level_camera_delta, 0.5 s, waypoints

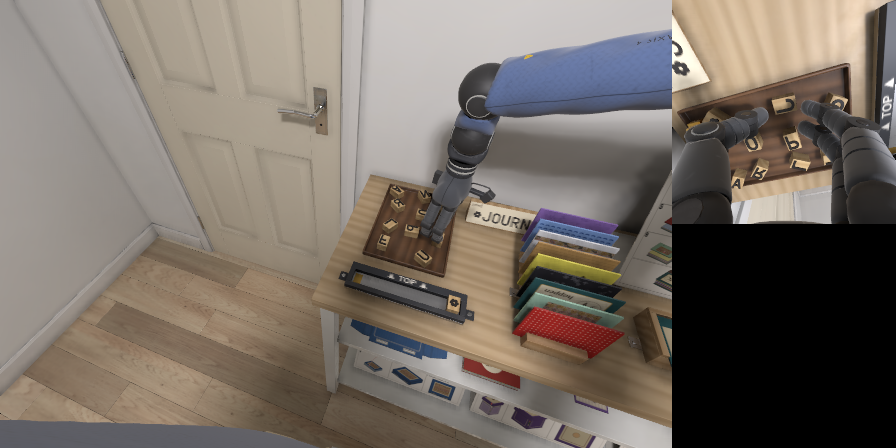R 263 602 549, 0 100 0, -64 0 -77, 41, tips 0 -33 177, 15 31 178, -15 31 178. Base. Camera 664, 0 73 68, 100 0 0

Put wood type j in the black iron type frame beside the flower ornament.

R498529500500500500501t500500500i500500500m500500500 B500500500
